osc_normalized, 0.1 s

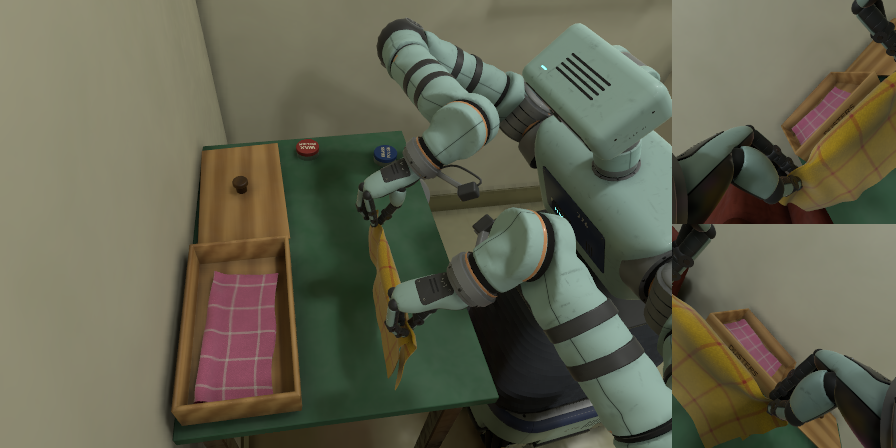R 563 -20 182, 14 -2 -99, 99 -10 14, 0, tips 11 27 104, 17 38 104, 5 38 105. L 583 167 181, 13 -2 -99, -99 11 -13, 0, tips 13 -26 104, 19 -37 104, 3 -36 104. Base. Camera 742 437 723, -16 -64 -75, -97 25 0

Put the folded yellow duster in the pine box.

[0.015, -0.002, 0.038, 0.000, 0.000, 0.000, 1.00, 0.000, 0.000, 0.000, 0.000, 0.000, 0.000, 0.000, 0.000, 0.000, 0.016, -0.002, 0.033, 0.000, 0.000, 0.000, 1.00, 0.000, 0.000, 0.000, 0.000, 0.000, 0.000, 0.000, 0.000, 0.000, 0.000, 0.000, 0.000]
